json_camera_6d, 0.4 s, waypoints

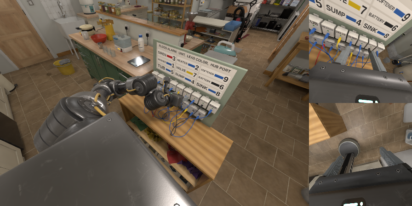R 510 306 129, 0 68 73, 67 54 -51, 110. L 144 -38 637, 68 -14 72, 71 36 -60, 60. Base. Head 48 47. Camera 745, 0 -68 -73
{"right": {"position": [0.510, 0.306, 0.129], "rotation": [0.744, -0.489, 0.456, 0.668, 0.545, -0.506], "gripper": 0.110}, "left": {"position": [0.144, -0.038, 0.637], "rotation": [0.181, -0.922, -0.344, 0.711, 0.364, -0.602], "gripper": 0.060}, "base": [0.000, 0.000, 0.000], "head": [0.838, 0.821]}

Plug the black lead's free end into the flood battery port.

{"right": {"position": [0.510, 0.306, 0.129], "rotation": [0.744, -0.489, 0.455, 0.668, 0.544, -0.507], "gripper": 0.110}, "left": {"position": [0.132, -0.047, 0.634], "rotation": [0.178, -0.911, -0.371, 0.712, 0.380, -0.591], "gripper": 0.060}, "base": [0.000, 0.000, 0.000], "head": [0.835, 0.821]}
